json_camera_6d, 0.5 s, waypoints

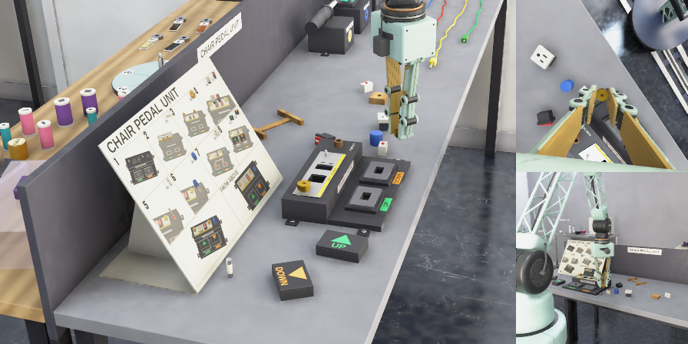R 302 -99 1817, 6 88 47, 43 41 -81, 23. Camera 864, -6 -88 -47
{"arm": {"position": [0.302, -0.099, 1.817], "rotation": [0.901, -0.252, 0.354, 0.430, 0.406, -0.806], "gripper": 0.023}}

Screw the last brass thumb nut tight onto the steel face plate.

{"arm": {"position": [0.207, -0.102, 1.775], "rotation": [0.376, -0.458, 0.805, 0.925, 0.131, -0.357], "gripper": 0.000}}
